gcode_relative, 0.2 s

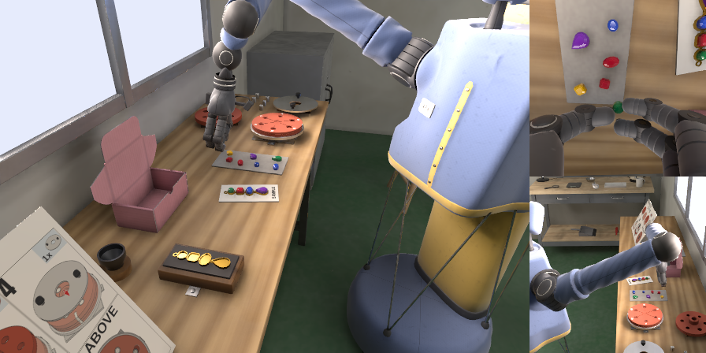R 741 -214 885, 15 -1 -99, 52 85 7, 3, tips 0 -15 159, 15 15 160, -15 6 159. Base. Camera 912 733 1361, -27 -81 -52, -95 32 0

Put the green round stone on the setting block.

G91 G1 X0.9 Y24.2 Z20.7 A-0.3 B-9.7 C0.4 S0.0
